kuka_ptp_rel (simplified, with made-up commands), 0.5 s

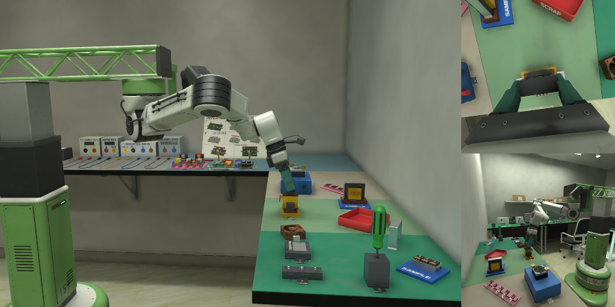R joints 50 106 -105 133 70 -67 -88, 815 38 954, 34 -1 -94, -5 -100 -1, 69. Torso joints 371. Base. Camera 713 -1229 1275, -8 98 -16, 100 8 -2

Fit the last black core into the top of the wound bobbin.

PTP_REL {A1 -0.19, A2 -1.13, A3 -1.31, A4 -0.12, A5 -1.82, A6 0.13, A7 0.31}
GRIP(59.5)
